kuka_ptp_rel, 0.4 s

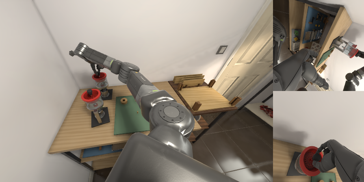R joints 83 43 -62 54 35 -96 74, 597 -517 1120, 2 0 -100, 26 -96 0, 12, tips 18 27 124, 21 64 125, 7 44 64, -10 41 57, -21 41 52. L joints -18 29 -13 115 100 -59 78, 256 47 951, -4 -91 42, -30 41 86, 96, tips 15 12 123, 21 -106 124, 4 -106 125, -13 -107 122, -28 -104 102. Torso joints 380. Base. Head -63 41. Camera 28 -75 1481, 35 -68 -65, -89 -46 0

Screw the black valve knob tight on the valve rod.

R: PTP_REL {A1 4.43, A2 -8.89, A3 -0.13, A4 -16.87, A5 -4.72, A6 -4.13, A7 7.99}
R: GRIP(0.0)
R: SET_thumb({thumb_x -6.9, thumb_y -28.8, thumb_z 10.0})
R: SET_index({index_x 0.8, index_y 27.3, index_z 11.6})
R: SET_middle({middle_x 0.1, middle_y -0.2, middle_z 1.4})
R: SET_ring({ring_x 1.2, ring_y -0.2, ring_z 0.2})
R: SET_little({little_x -0.4, little_y -1.0, little_z 0.2})
L: PTP_REL {A1 -0.07, A2 0.01, A3 0.00, A4 0.07, A5 -0.02, A6 0.03, A7 -0.02}
